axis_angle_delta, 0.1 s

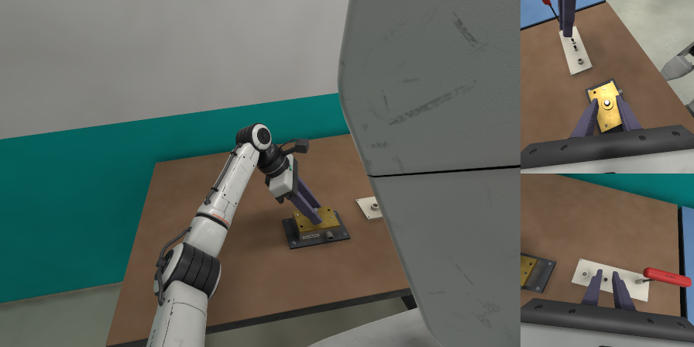R 536 -334 92, 50 1 -86, 1 -100 0, 24. L 529 -82 70, -20 -51 -84, -94 35 0, 42. Base. Camera 76 136 586, 78 -15 -61, -24 -97 -8

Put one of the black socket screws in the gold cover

right position: 0.0 0.0 -1.6
left position: 0.0 0.3 3.1; rotation: 0.03 -0.71 -0.70 0.1
base: 0.0 0.0 0.0
